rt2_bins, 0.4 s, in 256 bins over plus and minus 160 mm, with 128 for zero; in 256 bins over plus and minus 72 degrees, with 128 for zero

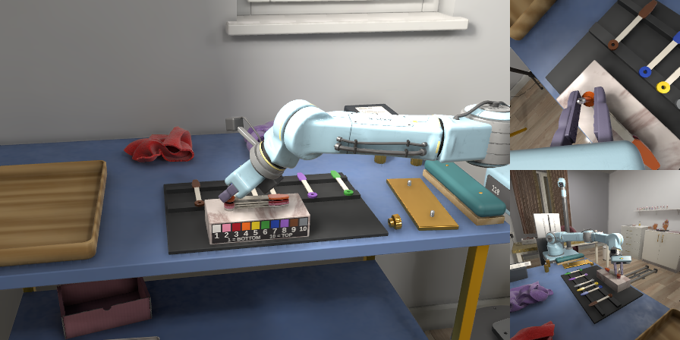R 841 129 88, 57 -39 -72, -57 -82 -1, 19. Camera 960 1059 547, -16 -90 -41, -99 17 1

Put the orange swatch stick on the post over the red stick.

0 128 128 127 128 128 128 210
